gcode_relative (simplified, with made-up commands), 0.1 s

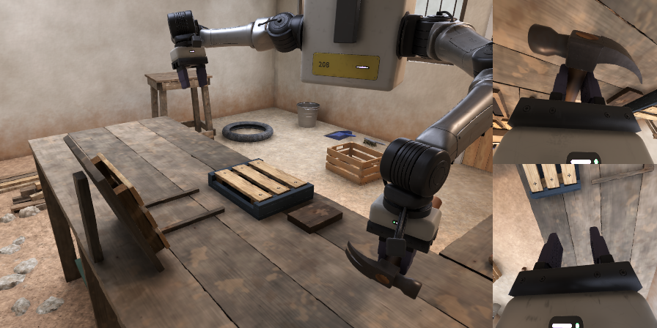R 387 -354 292, 15 32 -94, 93 -36 2, 48. L 664 308 105, -4 -1 -100, -11 -99 1, 24. Base. Camera 1212 364 493, -77 -50 -40, -54 84 -1

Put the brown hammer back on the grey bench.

T2 G91 G1 X0.0 Y0.0 Z0.0 A0.0 B0.0 C0.0 S0.0
M100 (base) 3.1 -0.7 -2.5
